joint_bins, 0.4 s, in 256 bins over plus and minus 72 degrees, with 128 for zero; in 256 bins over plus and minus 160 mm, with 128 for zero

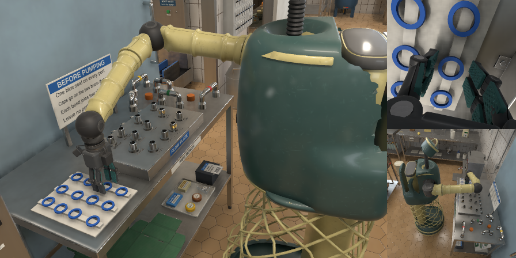R joints 98 9 71 100 95 71 -80, 630 187 31, -1 0 -100, -20 -98 0, 53. Torso joints 629. Base. Camera 51 925 750, 27 -81 -51, -96 -28 -6

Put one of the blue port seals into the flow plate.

128 128 128 128 128 128 128 121 128 128 128 128
